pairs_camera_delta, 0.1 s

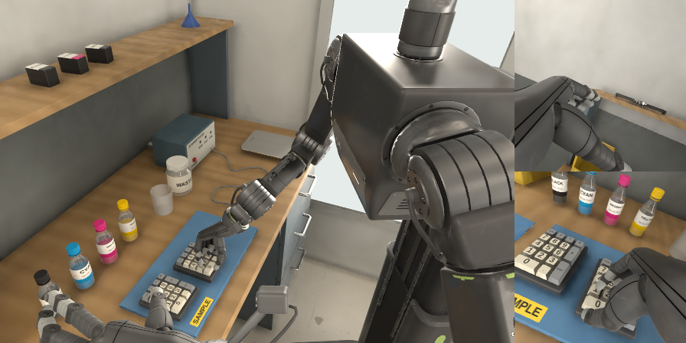R -117 219 859, -11 97 20, -91 -18 37, 17, tips 13 18 105, 13 60 106, 6 37 62, -8 33 55, -18 33 50. L -146 126 355, -57 -24 79, 79 12 61, 81, tips 13 10 103, 18 -89 104, 3 -89 105, -11 -90 102, -24 -88 86. Base. Camera 732, 3 -82 -57

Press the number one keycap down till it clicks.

R: position x=+17 y=-46 z=+3 rotation rx=-0.1 ry=-0.1 rz=+0.1 grip=-1 thumb thumb_x=+0 thumb_y=+0 thumb_z=+0 index index_x=+0 index_y=+0 index_z=-1 middle middle_x=+0 middle_y=+0 middle_z=+0 little little_x=+0 little_y=+0 little_z=+0 | L: position x=+0 y=+0 z=+0 rotation rx=+0.0 ry=+0.0 rz=+0.1 | base forward=+0 left=+0 turn_left=+0.0
